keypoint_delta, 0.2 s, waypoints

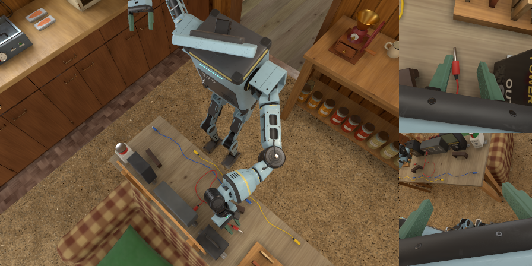R -321 861 1017, -4 66 -75, -88 33 33, 110. L 99 1235 151, 42 79 -44, -73 0 -69, 39. Base. Camera 1308, -4 89 46, 100 5 0

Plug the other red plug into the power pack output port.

R500500500 L499506498521500514503500514 B500500500
